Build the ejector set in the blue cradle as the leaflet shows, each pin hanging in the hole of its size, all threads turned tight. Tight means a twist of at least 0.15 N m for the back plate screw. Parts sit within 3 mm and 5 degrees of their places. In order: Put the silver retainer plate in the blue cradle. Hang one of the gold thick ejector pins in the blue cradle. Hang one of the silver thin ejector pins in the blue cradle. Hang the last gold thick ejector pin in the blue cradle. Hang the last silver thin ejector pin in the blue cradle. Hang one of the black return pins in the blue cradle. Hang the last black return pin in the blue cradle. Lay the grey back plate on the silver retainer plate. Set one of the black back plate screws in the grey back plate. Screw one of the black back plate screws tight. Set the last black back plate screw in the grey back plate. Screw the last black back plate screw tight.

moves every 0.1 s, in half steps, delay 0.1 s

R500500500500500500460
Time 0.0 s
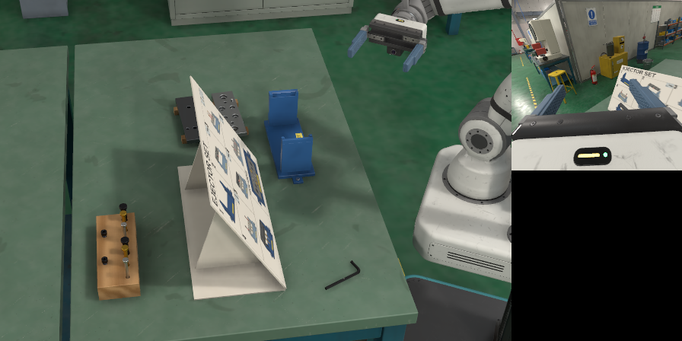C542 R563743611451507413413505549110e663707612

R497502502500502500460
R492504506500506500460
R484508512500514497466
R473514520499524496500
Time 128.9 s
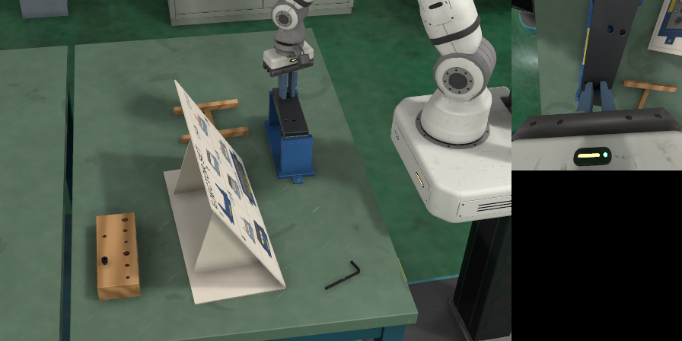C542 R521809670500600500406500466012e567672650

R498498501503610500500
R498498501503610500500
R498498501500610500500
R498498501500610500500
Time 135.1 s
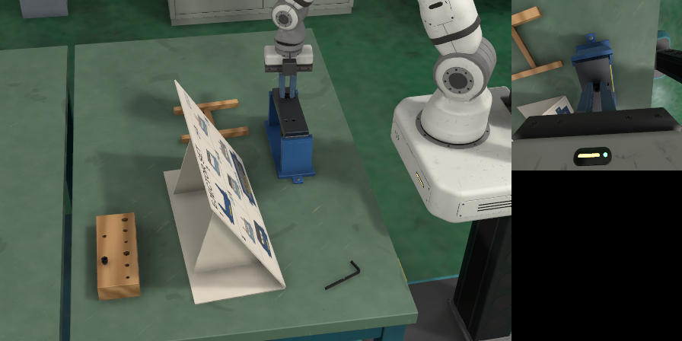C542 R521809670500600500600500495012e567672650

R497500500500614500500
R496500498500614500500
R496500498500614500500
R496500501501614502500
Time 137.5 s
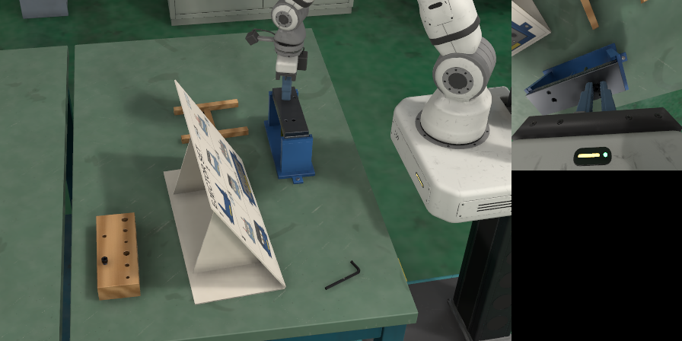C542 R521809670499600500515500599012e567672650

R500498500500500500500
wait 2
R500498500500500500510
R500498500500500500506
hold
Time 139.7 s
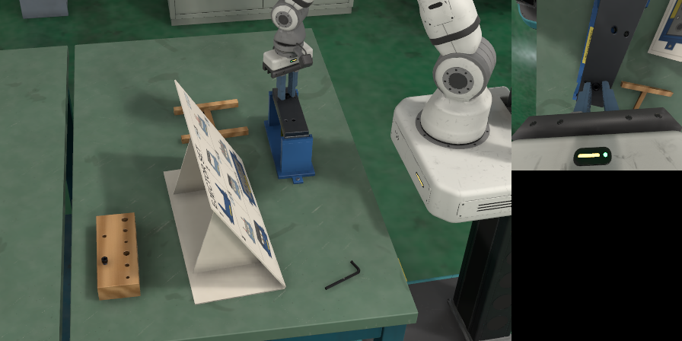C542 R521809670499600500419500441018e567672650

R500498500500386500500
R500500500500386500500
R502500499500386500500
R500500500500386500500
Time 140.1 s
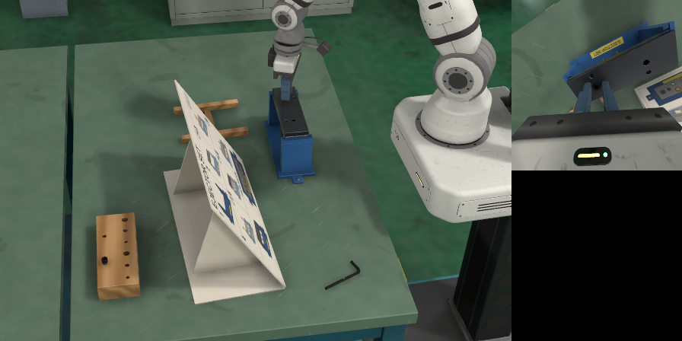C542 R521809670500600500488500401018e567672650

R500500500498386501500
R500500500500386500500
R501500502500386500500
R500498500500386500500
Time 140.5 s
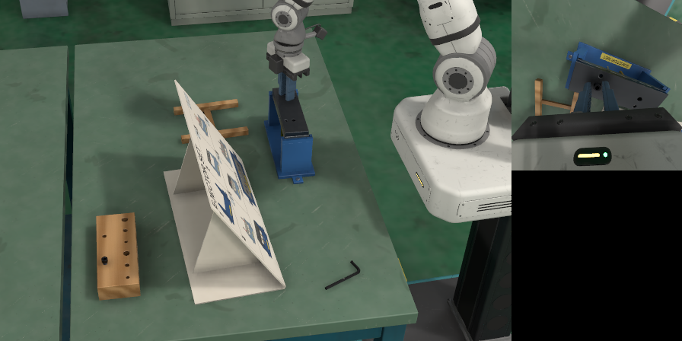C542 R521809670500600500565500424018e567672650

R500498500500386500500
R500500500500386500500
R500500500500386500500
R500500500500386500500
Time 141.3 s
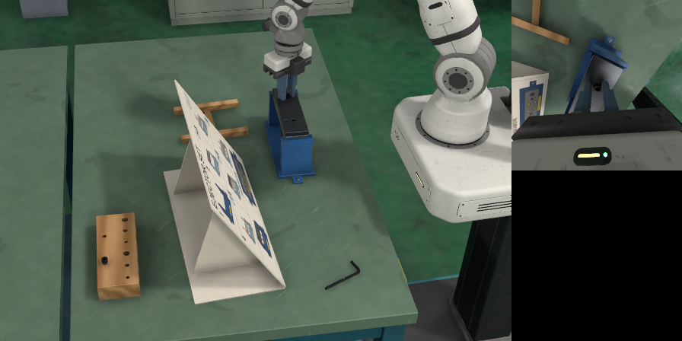C542 R521809670500600500573500569018e567672649

hold
R500498500500500500482
hold
hold
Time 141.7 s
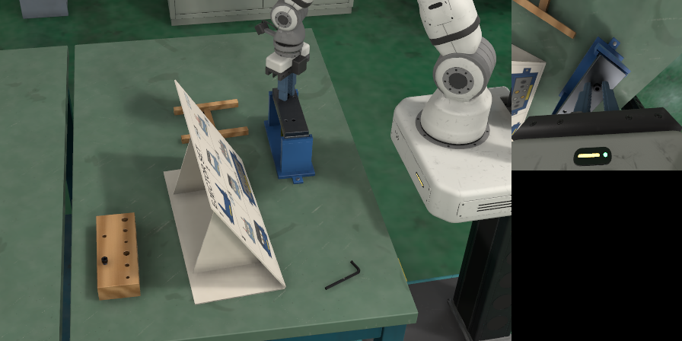C542 R521809670500600500564500577015e567672649

R500500500
R500500500500508503500
R500500500501546502500
R500500500500588500500
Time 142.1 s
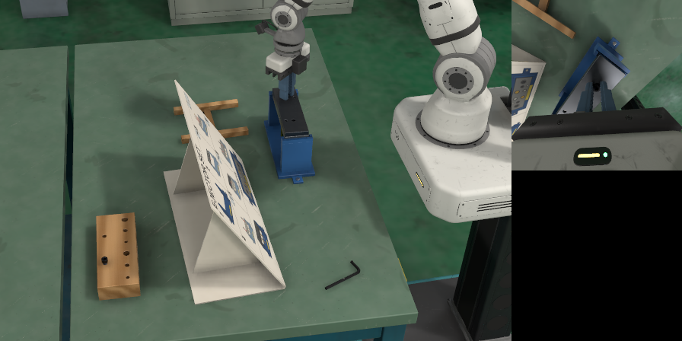C542 R521809670500600500565500576012e567672650

R500500500500608500500
R500500500500614500500
R499500498500614500500
R497500500500614500500
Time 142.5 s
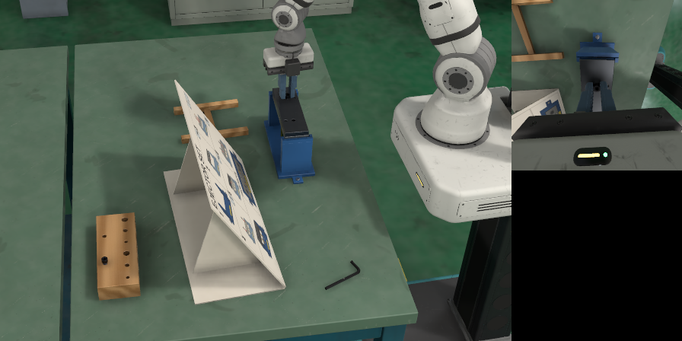C542 R521809670500600500599500515012e567672650

R497500500500614500500
R497500500500614500500
R497500500500614500500
R497500500500614500500
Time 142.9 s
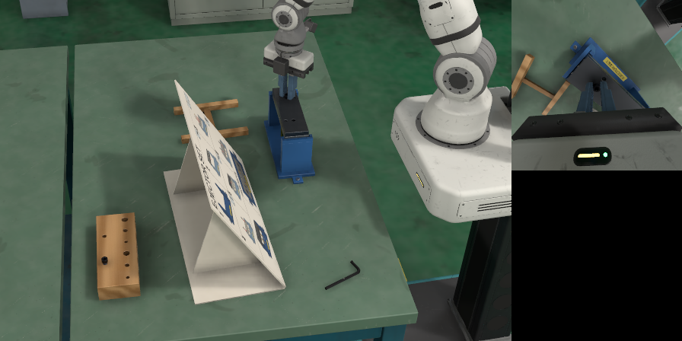C542 R521809670500600500578500438012e567672650

R497500500500614500500
R496500501500614500500
R496500501501614502500
R496500501503614500500
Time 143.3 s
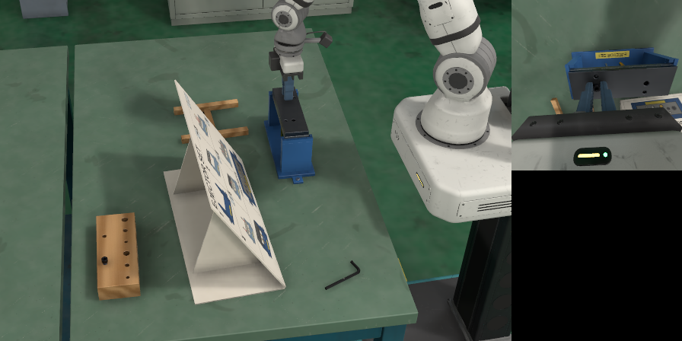C542 R521809670500600500508500400012e567672650

R497500502503614500500
R497500502501614502500
R497500502501614502500
R497500502501614502500
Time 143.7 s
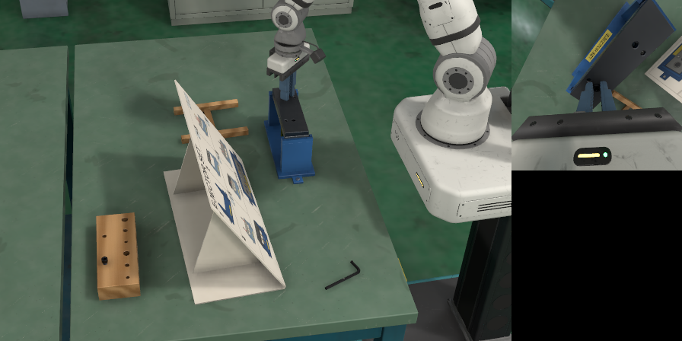C542 R521809669500600500432500426012e567672650

R497500502501614502500
R497500502501614502500
R498500504500614500500
R498500504500614500500
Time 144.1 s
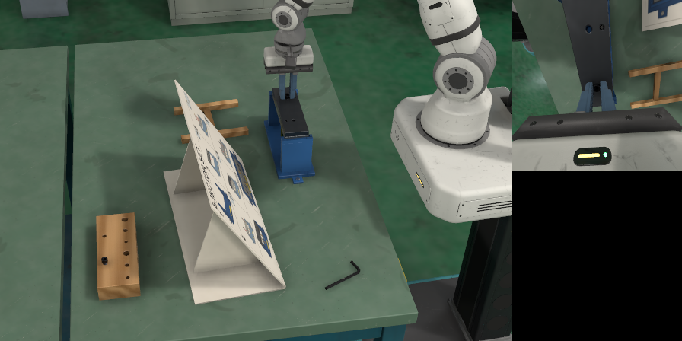C542 R521809669500600500400500499012e567672650

R498500504503614500500
R500500503503614500500
R500500503503614500500
R500500503500614500500
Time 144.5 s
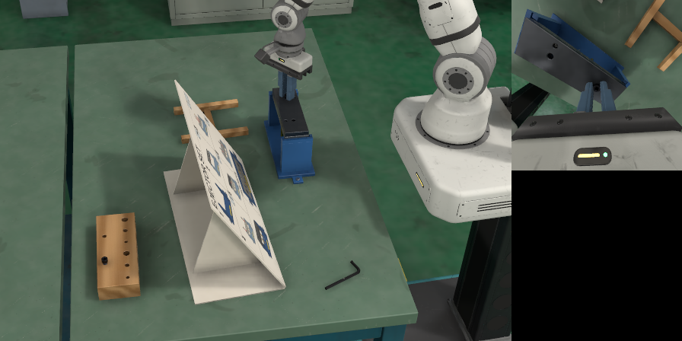C542 R521809669500600500431500573012e567672650

R500500503500614500500
R500500503502608499500
R500500503502570499500
hold
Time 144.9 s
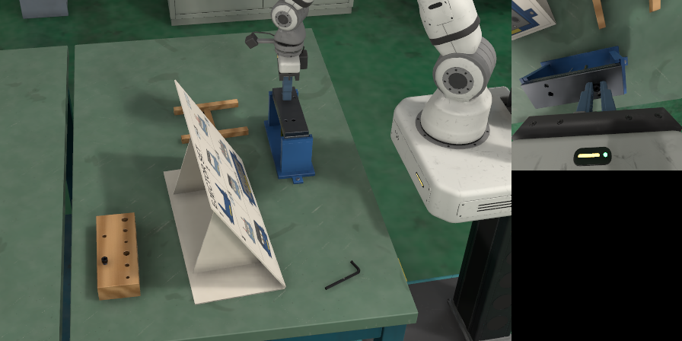C542 R521809670500600499505501600012e567672650

hold
hold
R500500500501500502510
R500500500501500502506
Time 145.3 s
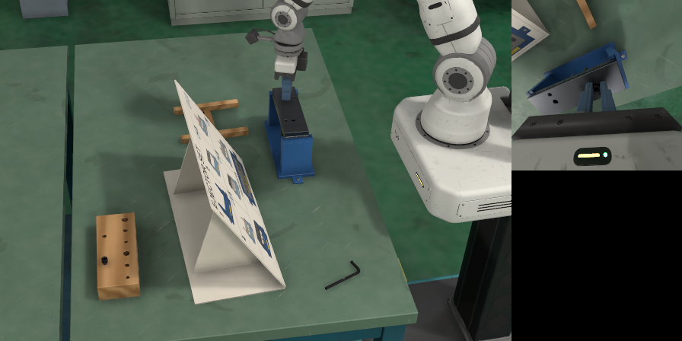C542 R521809670500600500517500598012e567672650

hold
hold
R500500500500474500500
R500500500500430500500
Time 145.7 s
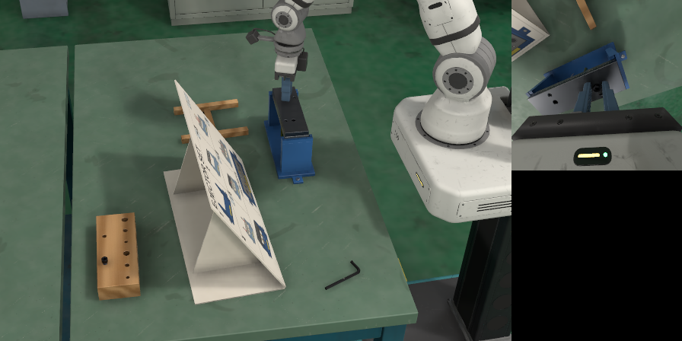C542 R521809670499600500516500599018e567672650

R500500500500398500500
R500498500500388500500
R501498502500386500500
R501500502500386500500
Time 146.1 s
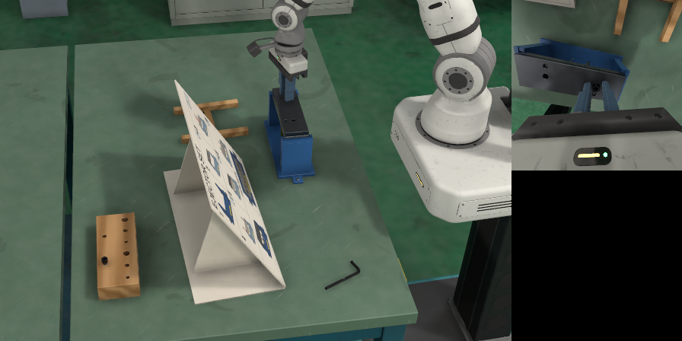C542 R521809670500600500448500585018e567672650

R500500500500386500500
R500500500499386498500
R500500500499386498500
R500500500500386500500
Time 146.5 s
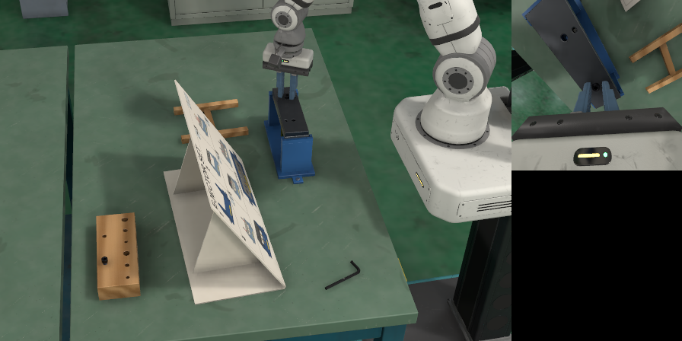C542 R521809670500600500402500519018e567672650

R500500500498386501500
R502500499500386500500
R500500500500386500500
R500500500500386500500
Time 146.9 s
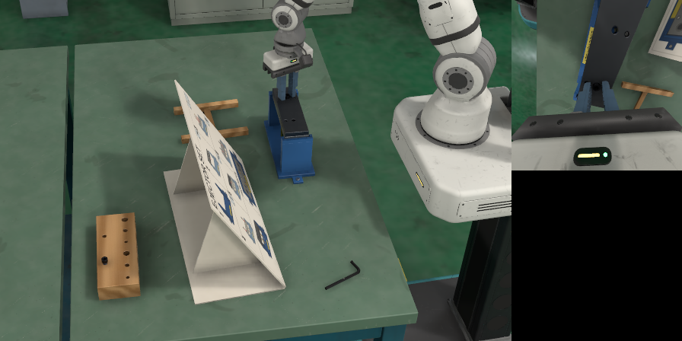C542 R521809670500600500419500441018e567672650

R500498500500386500500
R500500500500386500500
R500500500499386498500
R500500500499386498500
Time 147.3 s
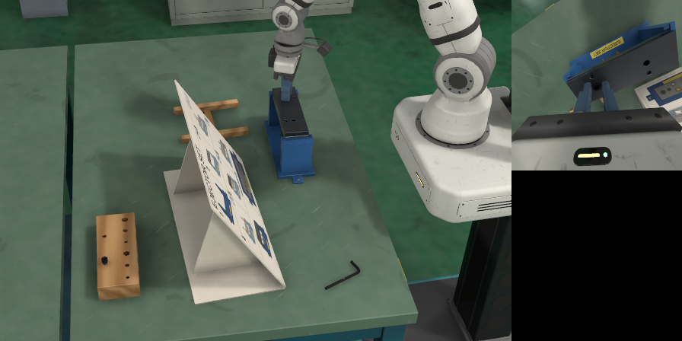C542 R521809670499600500488500401018e567672650

R500500500500386500500
R500500500500386500500
R500498500500386500500
R500498500498386501500
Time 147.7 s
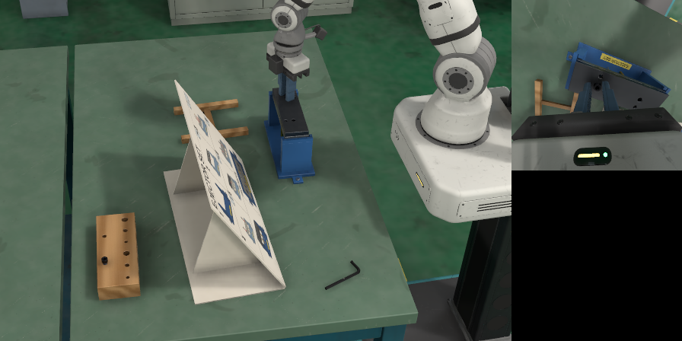C542 R521809670500600500565500424018e567672650

R500500500498386501500
R501500502500386500500
R500500500500386500500
R500500500500386500500
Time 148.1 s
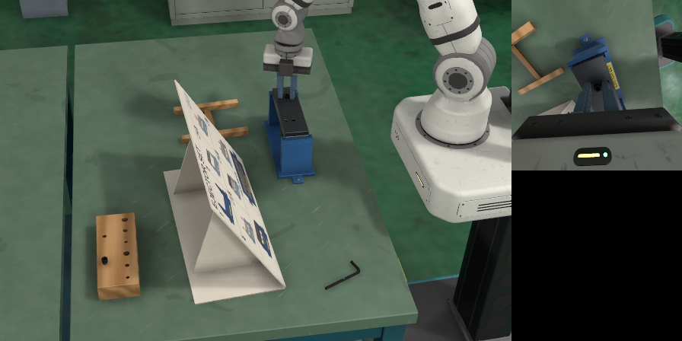C542 R521809670500600500600500495018e567672650

R500500500500386500500
R500500500500386500500
R500500500500410500500
R500500500500454500500
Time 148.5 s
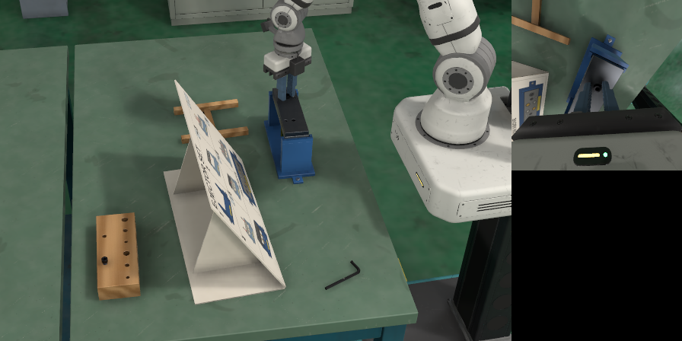C542 R521809670500600500572500569018e567672650

hold
hold
R500498500500500500482
hold
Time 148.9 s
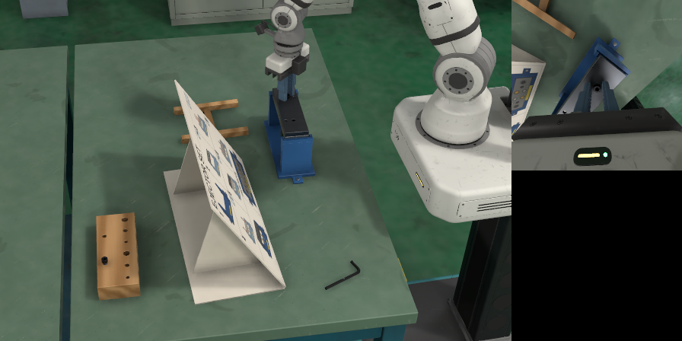C542 R521809670500600500564500577018e567672650

hold
R500500500
R500500500498526501500
R500500500500568500500
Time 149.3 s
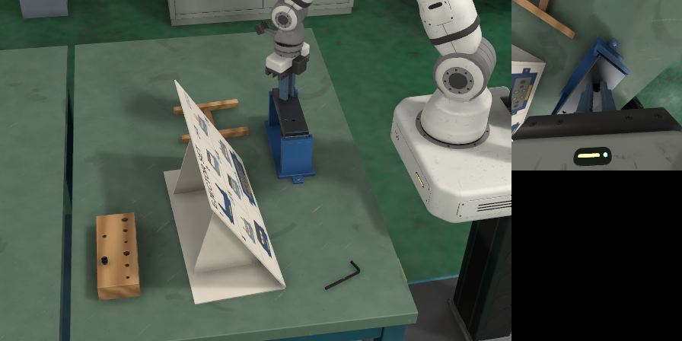C542 R521809670500600500565500576012e567672650

R500500500500602500500
R500500500500612500500
R499500498500614500500
R499500498500614500500
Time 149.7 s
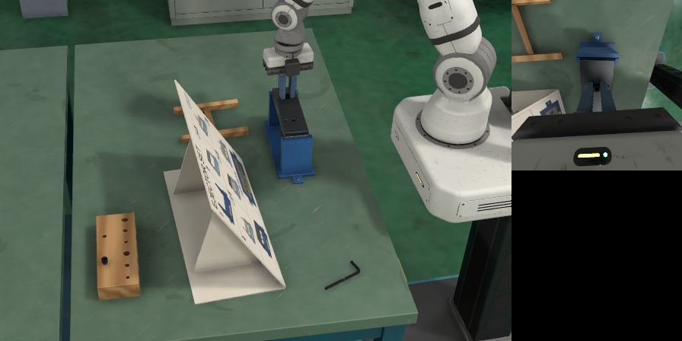C542 R521809670500600500599500516012e567672650

R499500498500614500500
R499500498502614499500
R496500498502614499500
R496500498500614500500
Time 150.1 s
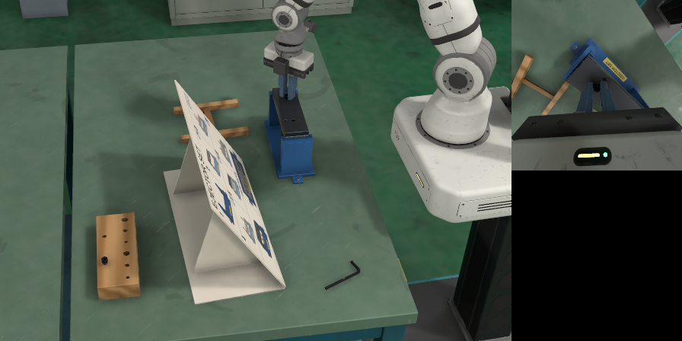C542 R521809670500600500579500438012e567672650

R496500498501614502500
R494500499501614502500
R496500501501614502500
R496500501500614503500
